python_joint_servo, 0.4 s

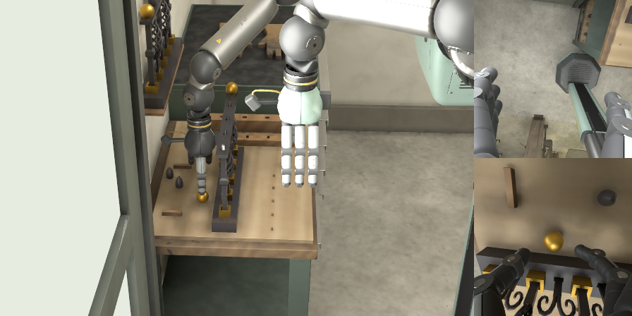R joints 85 9 -127 57 -49 19 -129, 626 -90 928, -1 12 -99, 10 -99 -12, 54, tips 0 -37 145, 23 102 129, 0 35 147, -23 102 129. L joints 155 58 -142 127 -78 28 -123, 409 339 1268, 0 0 -100, 0 -100 0, 126, tips 0 76 145, 23 -74 147, 0 -74 147, -23 -74 147. Torso joints 921. Base. Camera 479 1578 2025, 3 -85 -52, -100 -3 -1
right.servo_j([1.480, 0.151, -2.210, 1.001, -0.852, 0.329, -2.254])
right.gripper.move(0.054)
right.move_thumb(0.000, -0.037, 0.145)
right.move_index(0.023, 0.102, 0.129)
right.move_middle(0.000, 0.035, 0.147)
right.move_ring(-0.023, 0.102, 0.129)
left.servo_j([2.701, 1.006, -2.477, 2.214, -1.364, 0.487, -2.142])
left.gripper.move(0.126)
left.move_thumb(0.000, 0.076, 0.145)
left.move_index(0.023, -0.074, 0.147)
left.move_middle(0.000, -0.074, 0.147)
left.move_ring(-0.023, -0.074, 0.147)
torso.move(0.921)
base.move(0.000, 0.000, 0.000)

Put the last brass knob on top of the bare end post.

right.servo_j([1.419, 0.107, -2.231, 0.902, -0.826, 0.356, -2.267])
right.gripper.move(0.043)
right.move_thumb(0.000, -0.031, 0.144)
right.move_index(0.023, 0.103, 0.129)
right.move_middle(0.000, 0.026, 0.145)
right.move_ring(-0.023, 0.103, 0.129)
left.servo_j([2.701, 1.006, -2.476, 2.215, -1.364, 0.487, -2.141])
